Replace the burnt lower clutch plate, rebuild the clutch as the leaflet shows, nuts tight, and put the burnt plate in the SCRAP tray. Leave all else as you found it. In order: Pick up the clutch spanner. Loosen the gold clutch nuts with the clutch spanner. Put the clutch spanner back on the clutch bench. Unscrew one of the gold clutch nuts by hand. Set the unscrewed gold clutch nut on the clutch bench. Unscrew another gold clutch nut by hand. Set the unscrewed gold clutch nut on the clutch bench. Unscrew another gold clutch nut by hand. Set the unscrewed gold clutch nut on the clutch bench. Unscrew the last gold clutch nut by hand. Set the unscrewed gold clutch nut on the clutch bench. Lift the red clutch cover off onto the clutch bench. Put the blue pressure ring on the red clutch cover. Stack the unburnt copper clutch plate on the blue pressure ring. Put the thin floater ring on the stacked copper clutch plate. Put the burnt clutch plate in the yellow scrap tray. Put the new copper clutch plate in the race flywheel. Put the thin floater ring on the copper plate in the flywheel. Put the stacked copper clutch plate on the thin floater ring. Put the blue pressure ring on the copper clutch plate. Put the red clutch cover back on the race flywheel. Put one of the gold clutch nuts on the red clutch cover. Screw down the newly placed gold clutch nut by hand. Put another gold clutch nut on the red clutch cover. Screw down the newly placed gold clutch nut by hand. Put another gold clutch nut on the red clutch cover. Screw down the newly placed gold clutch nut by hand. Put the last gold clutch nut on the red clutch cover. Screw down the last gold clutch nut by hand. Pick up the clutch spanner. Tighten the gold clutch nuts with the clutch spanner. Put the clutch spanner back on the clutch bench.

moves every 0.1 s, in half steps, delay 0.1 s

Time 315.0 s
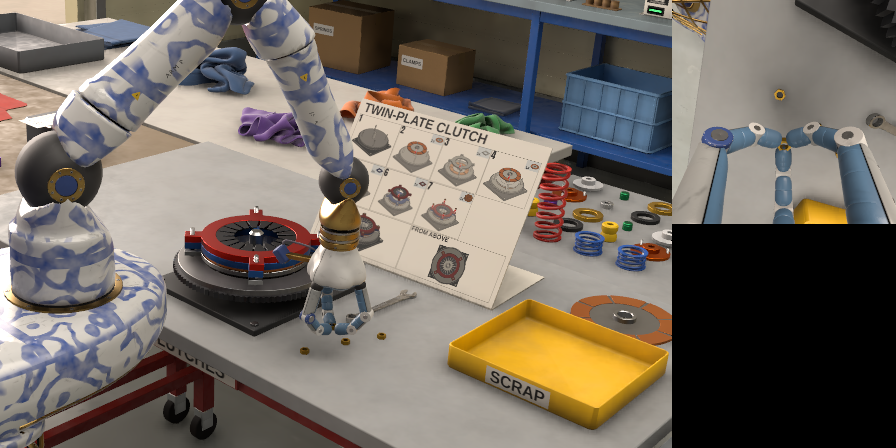C522 R514695620499600500577501564008t500488632i510506632m489505632e474562609

R509534492
R502518499
R498506501500500500500t500504497i493496495m507497495
hold
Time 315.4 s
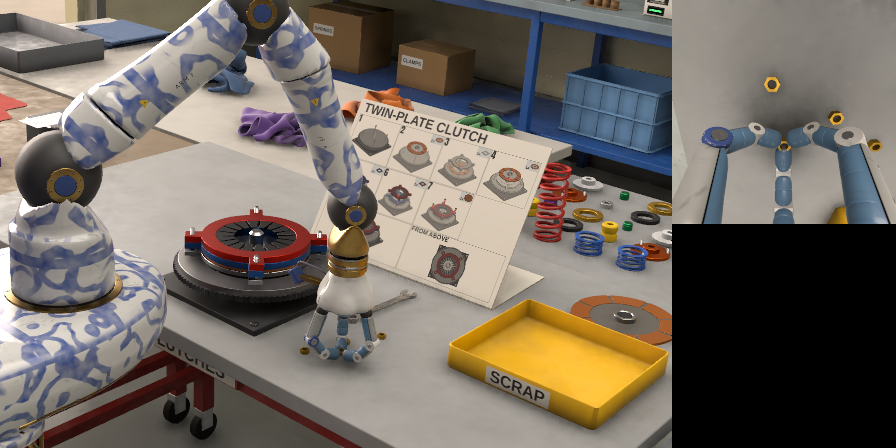C522 R517702618500600500587500550008t500488632i510506632m489505632e479568610

hold
hold
R500504500
R500508500
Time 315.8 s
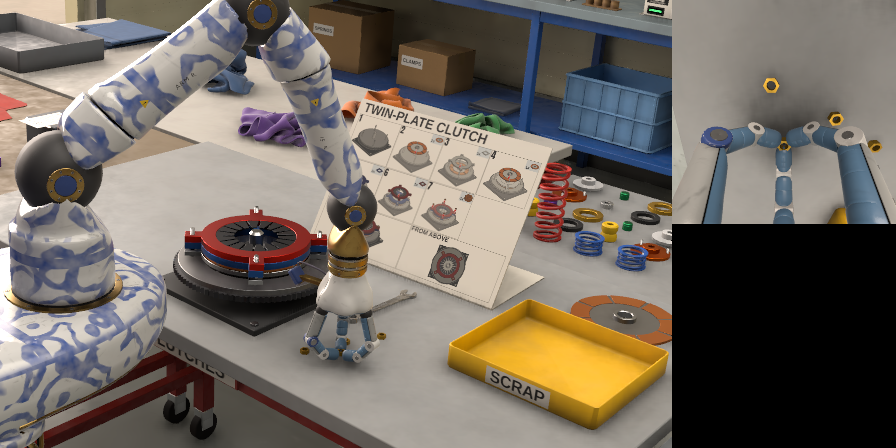C522 R517702618500600500587500549008t500488632i511505632m489506632e479568610

R502510499
R500510500
R500510500
R500510500
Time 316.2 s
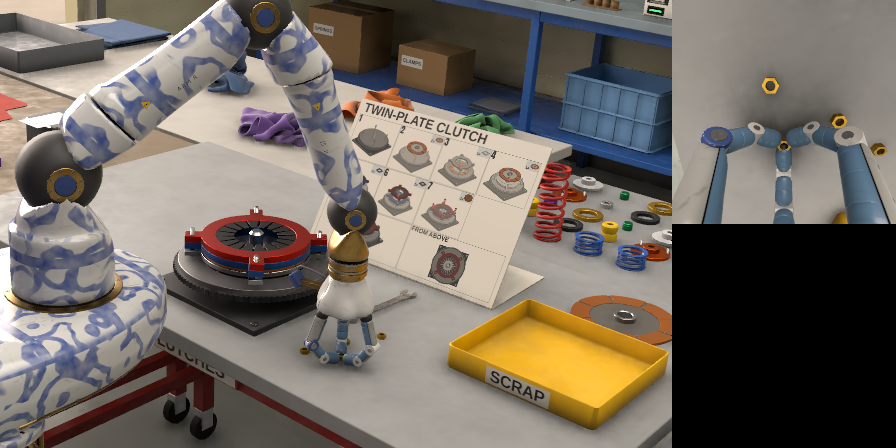C522 R517704618500600500587500549008t500488632i511505632m489506632e480569610

R500498500t500506497i492495495m508495495
hold
hold
Ri491496494
